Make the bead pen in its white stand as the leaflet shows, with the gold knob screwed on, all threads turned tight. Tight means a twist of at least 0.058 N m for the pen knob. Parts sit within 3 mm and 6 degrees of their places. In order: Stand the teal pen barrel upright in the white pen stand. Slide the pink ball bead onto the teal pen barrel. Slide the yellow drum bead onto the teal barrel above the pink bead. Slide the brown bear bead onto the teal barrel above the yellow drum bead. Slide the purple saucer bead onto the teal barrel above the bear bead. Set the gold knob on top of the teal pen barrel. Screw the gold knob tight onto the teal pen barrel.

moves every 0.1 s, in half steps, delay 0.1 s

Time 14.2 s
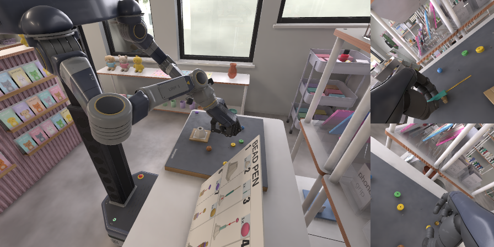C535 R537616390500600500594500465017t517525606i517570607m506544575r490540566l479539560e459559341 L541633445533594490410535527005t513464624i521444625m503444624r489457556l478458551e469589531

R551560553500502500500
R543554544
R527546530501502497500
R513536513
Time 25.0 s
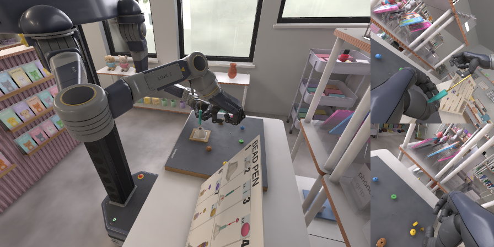C535 R533595380500600500599500488015t518526606i517569608m507543574r490540566l478539560e449548329 L514611420472501404404500528007t515465624i523442625m506442625r490457556l478458551e436605516

L497506502495496499500
L495512503492494498500t501494498i500503499l500500501e488504488
L496514500r500500501e498502497
L496514500499498498500t501495498i500502499m500502499e504500500
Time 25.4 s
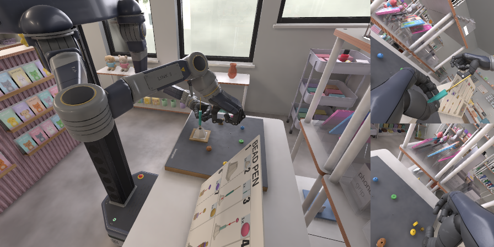C535 R533595380500600500599500488015t518526606i517569608m507543574r490540566l478539560e449548329 L513613420474497403403502525007t515465624i524442625m506442625r490457556l478458551e435605515

L498514501t501495499r500500501l501501501e504500500
L499514503r500500501e507500500
L498514501l501501501e507500500
L496514500r500500501e507500500
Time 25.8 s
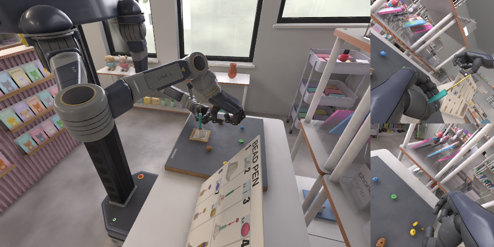C535 R533595380500600500599500488015t518526606i517569608m507543574r490540566l478539560e449548329 L514617420475497403403503525008t515465624i524442625m506442625r490458558l478459552e436605515

L496512500e507500500
L496512500e509500504
L498510501508500498500t501496499e513496513
L498508501514500496500e516492523
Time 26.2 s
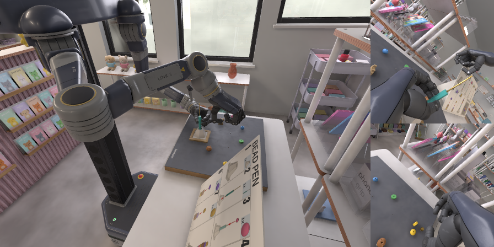C535 R533595380500600500599500488015t518526606i517569608m507543574r490540566l478539560e449548329 L513620420475500403403503525008t515465624i524442625m506442625r490458558l479459553e437604517

L498508501516500495500
L498508501516500495500
L498508501517500497500
L496508500515500498500
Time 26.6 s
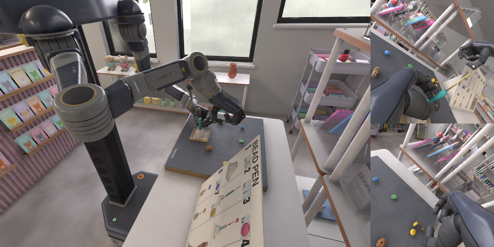C535 R533595380500600500599500488015t518526606i517569608m507543574r490540566l478539560e449548329 L513622420475512404403502526008t515465624i524442625m506442625r490458558l479459553e441602522

L497502502510500497500
L498500501
hold
hold
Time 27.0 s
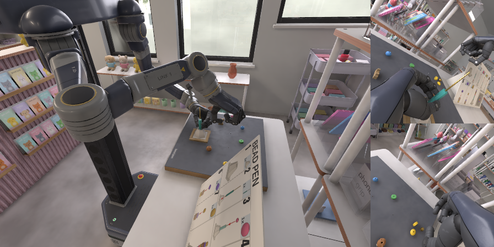C535 R533595380500600500599500488015t518526606i517569608m507543574r490540566l478539560e449548329 L513623420475517405403503526008t516465624i524442625m506442625r490458558l479459553e442601523

Lt501497499i500501500m500502499
Lt500499500m500501500
Lt500501500i500499500m500499500
Lt500502500i500498500m500498500
Lt500503500i500496500m500496500
Lt500504500i500495500m500495500
Lt500507500i500493500m500492500r500502503l500500502
Lt500506500r500502504
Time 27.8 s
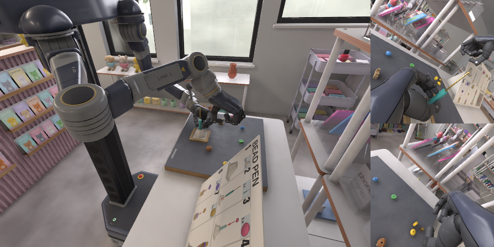C535 R533595380500600500599500488015t518526606i517569608m507543574r490540566l478539560e449548329 L513623420475517405403503526017t515469624i524437625m507437625r490458558l479459553e442601523

Li500496500r500501503l500501505
Lt500502500r500500502
L498496504502500499500r500500502l501501504
L501484518511506491500r500500502
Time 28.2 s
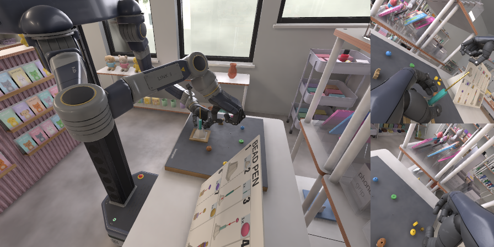C535 R533595380500600500599500488015t518526606i517569608m507543574r490540566l478539560e449548329 L513623420475517405403503526027t515474624i524432625m507432625r490459562l478460558e442601524

L507472531520512483500r500500502
L513466537525516480500r500500502
L515466537527516479500r500500502
L521470534527516479500e570434554
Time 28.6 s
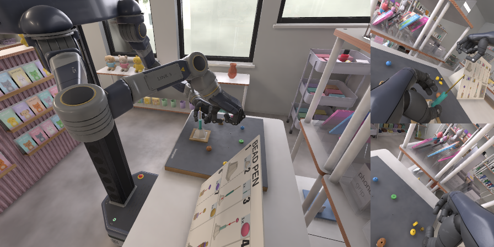C535 R533595380500600500599500488015t518526606i517569608m507543574r490540566l478539560e449548329 L516618427470535411407509536027t515474624i524432625m507432625r490460565l479461559e453591537

L526476531527516479500e569434540
L532482530527516479500e565440526
L535486528525514480500e560444518
L539490526525514480500
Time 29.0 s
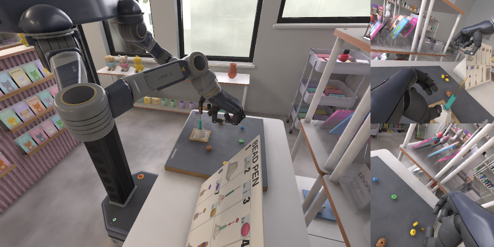C535 R533595380500600500599500488015t518526606i517569608m507543574r490540566l478539560e449548329 L522614435467558425414515549027t515474624i524432625m507432625r490460566l479461559e467577544

L539492523527516479500
L538494521527516479500
L538496521527514479500
L538496521527514479500
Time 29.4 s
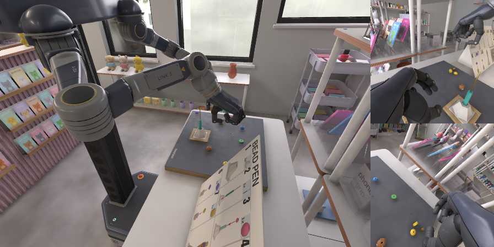C535 R533595380500600500599500488015t518526606i517569608m507543574r490540566l478539560e449548329 L531614440470576443423516562027t515474624i524432625m507432625r490460566l479461559e478566544

L538496521527516479500e545452489
L540496520527516479500e543454486
L540498520527514479500e539458484
L537498520527514479500e536460483
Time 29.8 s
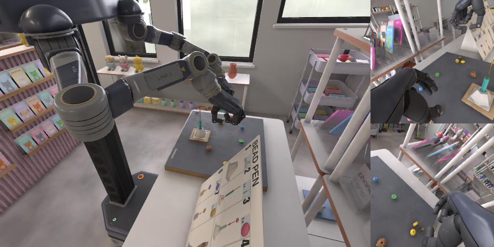C535 R533595380500600500599500488015t518526606i517569608m507543574r490540566l478539560e449548329 L541614446477590463433513573027t515474624i524432625m507432625r490460566l479461559e487556542

L537498520527516479500e532460483
L537498520525516480500e532464479
L537500520527516479500
L537500520526516477500
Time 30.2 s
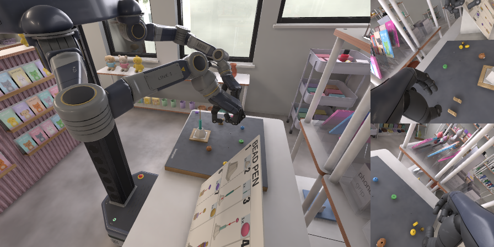C535 R533595380500600500599500488015t518526606i517569608m507543574r490540566l478539560e449548329 L550614451489598485445507583027t515474624i524432625m507432625r490460566l479461559e494548538

L535498519525514480500
L521498511516508488500
hold
hold
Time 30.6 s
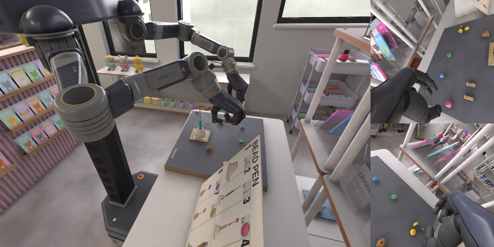C535 R533595380500600500599500488015t518526606i517569608m507543574r490540566l478539560e449548329 L557614455500600500452500588027t515474624i524432625m507432625r490460566l479461559e497544535

hold
Lt500502500i500498501m500501500
Lt499509502i498489503m499508496
Lt500522502i497476502m498521478
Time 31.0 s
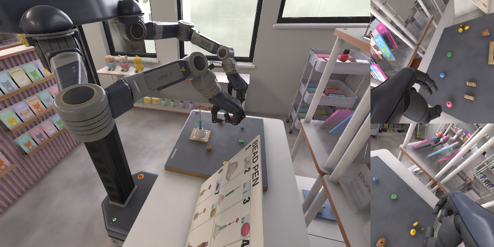C535 R533595380500600500599500488015t518526606i517569608m507543574r490540566l478539560e449548329 L557614455500600500452500588031t515477625i524428626m506434624r490460566l479461559e497544535

Lt500531500i494470499m499523461
Lt501529497i495474496m502513460
Li494485496m501504472
Lt500508498m500500488
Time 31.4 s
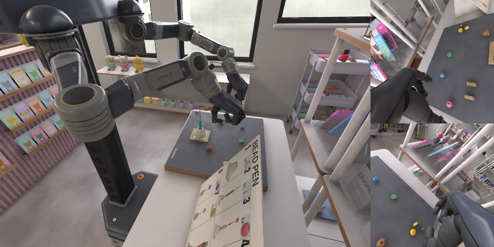C535 R533595380500600500599500488015t518526606i517569608m507543574r490540566l478539560e449548329 L557614455500600500452500588069t515510624i517396625m506456579r490460566l479461559e497544535

Li498498499m500501495
hold
L498506501500492500500t500492502i500508502
L498520501500480500500t500489501i500515501
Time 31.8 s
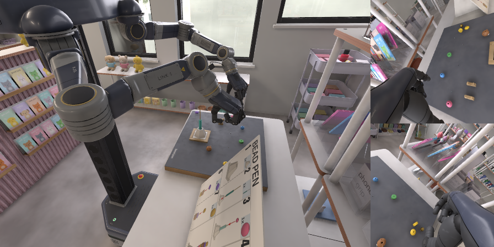C535 R533595380500600500599500488015t518526606i517569608m507543574r490540566l478539560e449548329 L557615455500600500450500587069t515511623i515396624m506456575r490460566l479461559e497544535

L498528501502470499500t500486501i500516498e508482493
L500530500502468499500t500489497i500512493e516472484
L500530500499468498500t500490492i501513483
L499530498499468498500t500488484i500511485
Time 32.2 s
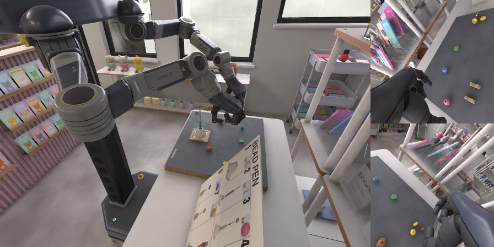C535 R533595380500600500599500488015t518526606i517569608m507543574r490540566l478539560e449548329 L558622455500600500431500573042t516494622i516417617m506457575r490460566l479461559e499539533

L499530498500468500500t501490485i501510490
L497530499500468500500t501489489i501509497
L497530499500468500500t501489496i501505500
L498530501500468500500i501505500
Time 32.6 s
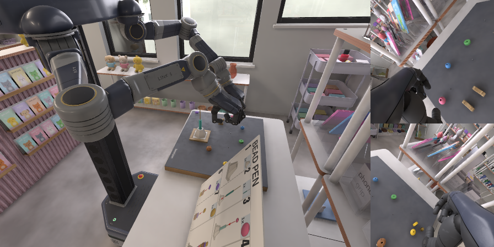C535 R533595380500600500599500488015t518526606i517569608m507543574r490540566l478539560e449548329 L558629455500600500416500554022t517480607i517429607m506457575r490460566l479461559e500543531

L500522500500474500500t499500499i500503499m500500499r500500499e499532491
Lt500503500i500502500r500501500e502512492
Lt500501500
Lt501498500r500500501
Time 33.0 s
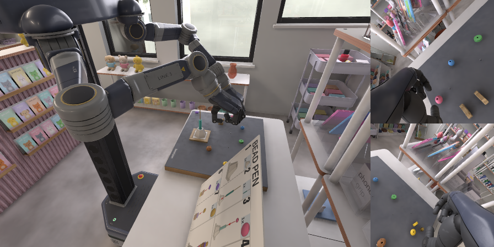C535 R533595380500600500599500488015t518526606i517569608m507543574r490540566l478539560e449548329 L558632455500600500410500544020t517479607i517432607m506457574r490460566l479461559e500547530

Lt500499500m500500501
L496506500t500498499i500503499m500500499r500499499l500500499
L496522500501500497500t500499500i500501500m500500501r499500500l500500501
L497530499t500497499i500502499m500500498r500500498l500500499
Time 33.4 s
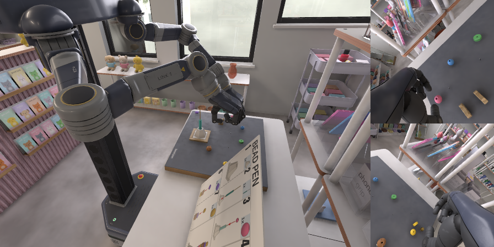C535 R533595380500600500599500488015t518526606i517569608m507543574r490540566l478539560e449548329 L558634455500600500410500544016t517476606i517433607m506457573r490460566l479461559e500550530

L497526499t500499500i500498500m500500501r500500501l500500501
L497520499
L497516499i500498501r500500501
L497510499
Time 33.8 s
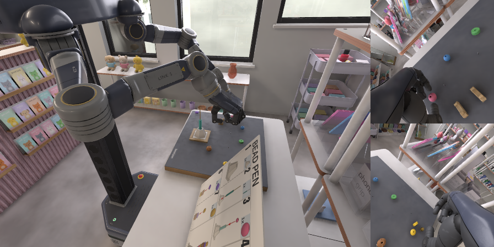C535 R533595380500600500599500488015t518526606i517569608m507543574r490540566l478539560e449548329 L558639454501600500410500544016t517475606i517432607m506457574r490460566l479461560e499554529

Le506494494
hold
L498500501
Lt501496500i500505500
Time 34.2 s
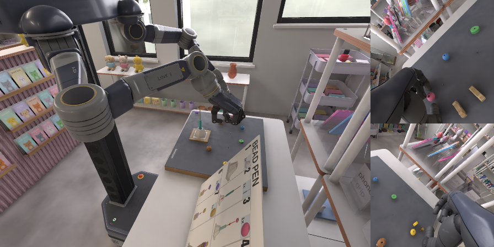C535 R533595380500600500599500488015t518526606i517569608m507543574r490540566l478539560e449548329 L558640454501600500410501544016t517475606i517432607m506457574r490460566l479461560e500553528

hold
hold
Lt500497500i501505500
hold
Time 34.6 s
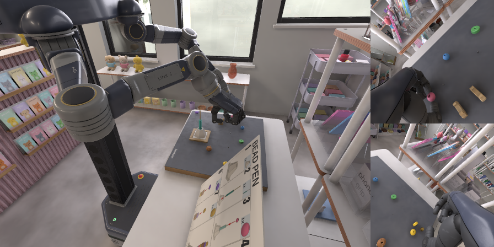C535 R533595380500600500599500488015t518526606i517569608m507543574r490540566l478539560e449548329 L558640455501600500410501544009t518471606i518436607m506457574r490460566l479461560e500553528

Li501505500
Lt500498500i500504500
Lt500501500i500501500
Lt500500499m500500498r500500498l500500498
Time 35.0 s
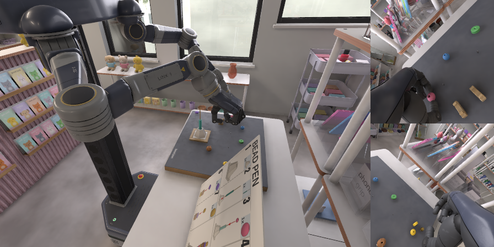C535 R533595380500600500599500488015t518526606i517569608m507543574r490540566l478539560e449548329 L558640455501600500410501544007t517470606i518439608m506457574r490460566l479461560e500553528

Lt500498499i500502499m500500497r500500497
L497490499m500500497l501500497
L497474499m500500497r500500497
L490456495r500499498
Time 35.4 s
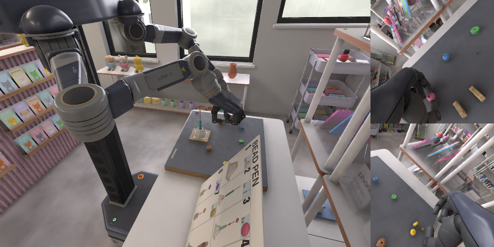C535 R533595380500600500599500488015t518526606i517569608m507543574r490540566l478539560e449548329 L558637454501600500410501544006t517469606i518439607m506457571r490460563l479461557e500551529

L474440483l500499499
L458432469e505466504
L444428457e510466494
L435428450e512472488
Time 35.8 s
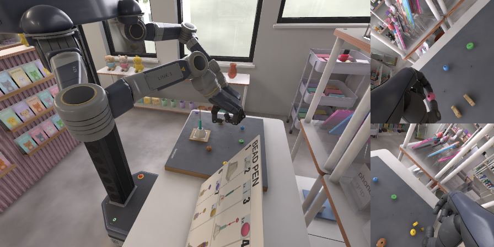C535 R533595380500600500599500488015t518526606i517569608m507543574r490540566l478539560e449548329 L550623448501600500410501544006t518468606i518439607m506457570r490459562l479460556e500545530

L433428447e515474482
L433428447e520466474
L434428449
L434430449
